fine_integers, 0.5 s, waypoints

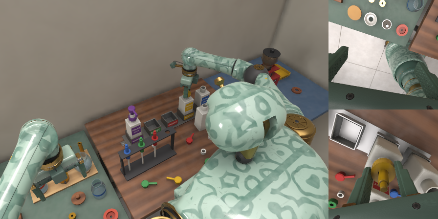R 605 -334 165, 0 0 -100, 55 -84 1, 36. L 388 339 328, 0 0 -100, -1 -100 0, 110. Base. Camera -65 345 993, 55 -44 -71, -61 -79 2
60456,-33445,16469,30064,8958,39,3629,38808,33898,32839,31381,-118,-54,11000,0,0,0

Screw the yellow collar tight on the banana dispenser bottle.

60415,-33365,16376,30457,-7696,-25,3035,38833,33934,32943,31431,-4,-8,11000,-2,1,1
